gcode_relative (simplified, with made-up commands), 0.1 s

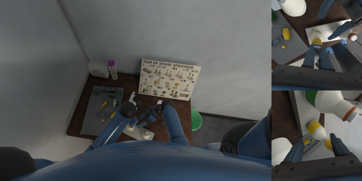R 319 -54 126, -22 77 -60, -82 19 54, 72. L 301 9 198, 0 1 -100, -80 -59 -1, 17. Base. Camera 95 -7 990, 47 -5 -88, -10 -100 0

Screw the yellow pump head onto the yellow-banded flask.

T1 G91 G1 X-1.5 Y5.2 Z-4.1 A0.8 B-7.4 C5.0 S72.0
T2 G91 G1 X0.0 Y0.0 Z0.0 A0.0 B0.0 C0.0 S0.0
